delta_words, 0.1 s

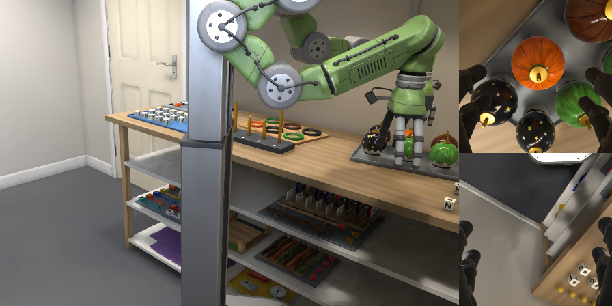R 400 271 833, 0 100 0, 12 0 99, 126, tips 18 -74 147, 18 74 147, -18 74 147, -18 -74 147. L 715 323 1404, 0 100 0, 27 0 -96, 103, tips 18 60 147, 18 -59 146, -18 -59 146, -18 59 147. Base. Camera 478, 1 33 94, 100 -4 0

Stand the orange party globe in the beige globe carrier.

R right 0 L down 16 near 1 close 1t500500499i500500500m500500500r500500500
